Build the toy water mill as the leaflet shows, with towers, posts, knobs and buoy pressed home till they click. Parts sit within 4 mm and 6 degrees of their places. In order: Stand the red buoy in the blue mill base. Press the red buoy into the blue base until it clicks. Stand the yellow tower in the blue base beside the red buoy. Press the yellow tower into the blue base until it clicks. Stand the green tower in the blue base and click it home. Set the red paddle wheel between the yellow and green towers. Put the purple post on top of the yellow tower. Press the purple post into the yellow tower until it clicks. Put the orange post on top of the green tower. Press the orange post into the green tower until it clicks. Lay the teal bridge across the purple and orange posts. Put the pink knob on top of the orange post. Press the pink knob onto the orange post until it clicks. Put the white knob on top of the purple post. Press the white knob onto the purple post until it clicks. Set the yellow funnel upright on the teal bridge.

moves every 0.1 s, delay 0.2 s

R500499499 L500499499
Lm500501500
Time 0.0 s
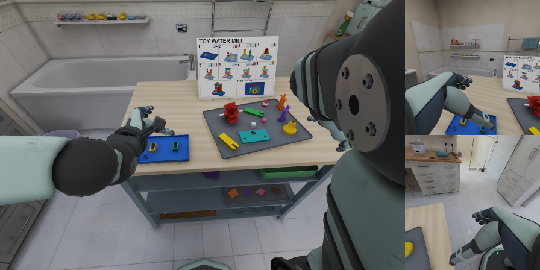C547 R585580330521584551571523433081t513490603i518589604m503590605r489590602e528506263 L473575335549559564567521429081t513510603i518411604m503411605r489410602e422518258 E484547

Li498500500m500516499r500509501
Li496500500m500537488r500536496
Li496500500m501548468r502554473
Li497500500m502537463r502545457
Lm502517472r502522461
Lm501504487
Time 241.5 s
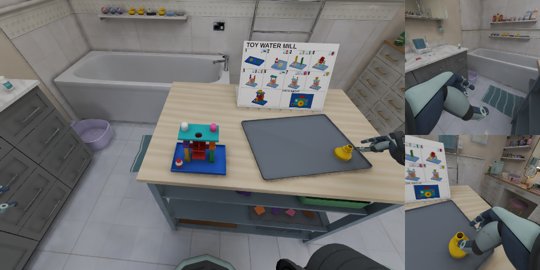C548 R641617345460577550578501562023t513514604i512564605m505536562r491534555e625593242 L385598289545567559580499439030t513490604i512431605m505464562r491466555e389595187 E488548

R496511503
R498506501
R499502500
hold
hold
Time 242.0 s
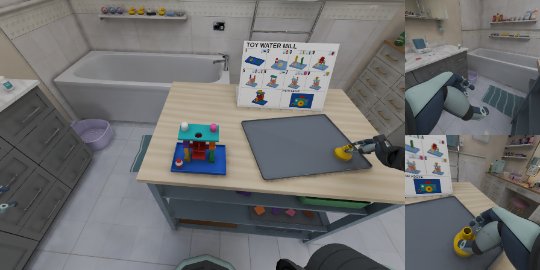C548 R639623347460577549578500562023t513514604i512564605m505536562r491534555e625593242 L385598289545567559580499439030t513490604i512431605m505464562r491466555e389595187 E488548

hold
hold
hold
R499499499
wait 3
R499500500t500503501i501496500 Lt500504500i500496500
R499501500t500504501i501495500 Lt500507500i500493500
Rt500504500i500494500 Lt500510500i500490500
Rt500505500i500495500 Lt500511500i500490500
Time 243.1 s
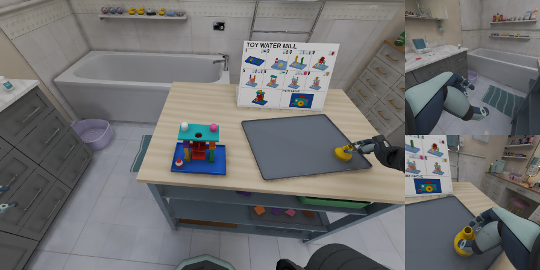C548 R639623347460577549578500562020t513516605i513562605m505536562r491534555e625593242 L385598289545567559580499439034t513493605i512428605m505464562r491466555e389595187 E488548

Rt500505500i500495500
Ri500494500 Lt500504500
Rt500505500i500494500
Rt499505500i500494500
Rt500505500i501494500
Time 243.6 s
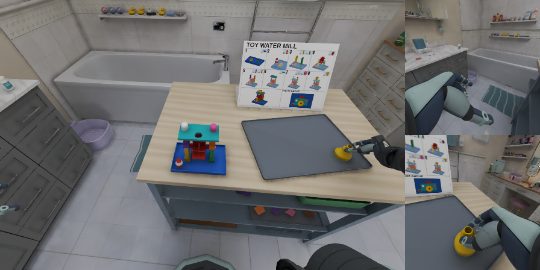C548 R639623347460577549578500562010t513522605i513554606m505536562r491534555e625593242 L385598289545567559580499439050t513504605i512418605m505464562r491466555e389595187 E488548

R500497499t500503499i501496499
R499486500t501507498i502492497m500500498r500500499
R495474501499500502500t501512496i502488495m500500497r500500497
R482469505497501507500i501489496
R469471508494501512500t501513496i501489496m500500497
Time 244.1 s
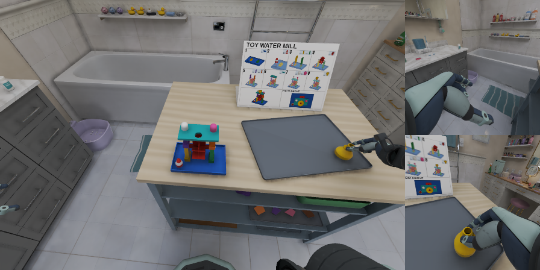C548 R638618348460577549578502562008t513523605i514551605m505536561r491534554e626592243 L385598289545567559580499439050t513504605i512418605m505464562r491466555e389595187 E488548

R461475511491501515500m500500497r500500498
R458478512490501516500r500500498
R457479512490501517500
R457480512490501517500t501512497m500500497r500500498
R456480511490501517500
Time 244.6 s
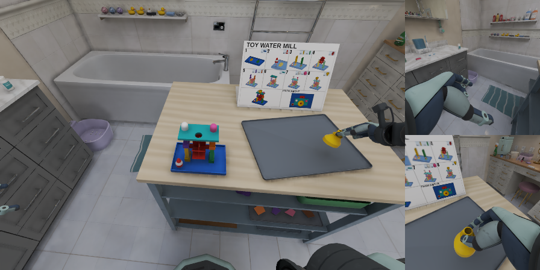C548 R618605353441571539576531558007t513524604i513551605m505536557r491534551e627581258 L385598289545567559580499439050t513504605i512418605m505464562r491466555e389595187 E488548

R456480511490501517500
R456480511490501517500m500501498r500501498
R457480510490501517500
R457480508490501517500
R457480506490501517500e490479518 L501498499
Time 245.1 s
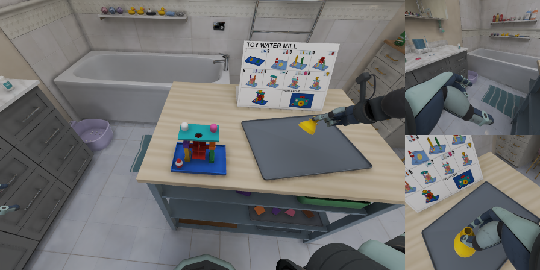C548 R594595358422556528562562548008t513524605i513551605m506537553r491535548e623568273 L385598289545567559580499439050t513504605i512418605m505464562r491466555e389595187 E488548

R456481504490501517500r500501499e491479513 L508493503502503499500
R456480502491501517500e491478510 L517486508504506499500
R456481501490501517500e492481508 L526479513505509498500
R456481499490502518500e492485508 L532474517507512497500
R456482497490502518500 L536471519507513497500
